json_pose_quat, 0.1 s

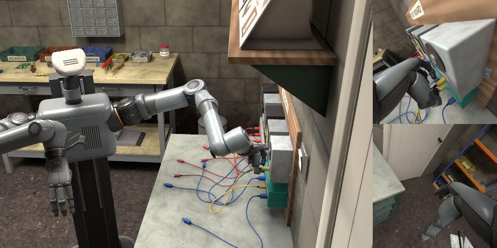R 503 -49 240, 0 0 -100, 100 0 0, 96, tips 17 -13 122, 29 106 123, 6 107 125, -18 107 121. L 473 637 200, 10 26 -96, 83 -56 -7, 12, tips 17 -26 107, 26 -67 109, 6 -44 75, -13 -40 66. Base. Camera 1579 66 1002, -86 23 -45, 27 96 -3
{"right": {"position": [0.503, -0.049, 0.240], "rotation": [0.000, -0.707, -0.707, 0.001], "gripper": 0.096, "thumb": [0.017, -0.013, 0.122], "index": [0.029, 0.106, 0.123], "middle": [0.006, 0.107, 0.125], "ring": [-0.018, 0.107, 0.121]}, "left": {"position": [0.473, 0.637, 0.200], "rotation": [0.093, -0.876, -0.462, -0.105], "gripper": 0.012, "thumb": [0.017, -0.026, 0.107], "index": [0.026, -0.067, 0.109], "middle": [0.006, -0.044, 0.075], "ring": [-0.013, -0.040, 0.066]}, "base": [0.000, 0.000, 0.000]}

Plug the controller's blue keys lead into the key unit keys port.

{"right": {"position": [0.502, -0.050, 0.241], "rotation": [0.000, -0.707, -0.707, 0.000]}, "left": {"position": [0.462, 0.603, 0.223], "rotation": [0.074, -0.900, -0.421, -0.092], "gripper": 0.009, "thumb": [0.017, -0.027, 0.107], "index": [0.026, -0.065, 0.109], "middle": [0.006, -0.044, 0.076], "ring": [-0.013, -0.041, 0.066]}, "base": [0.000, 0.000, 0.001]}
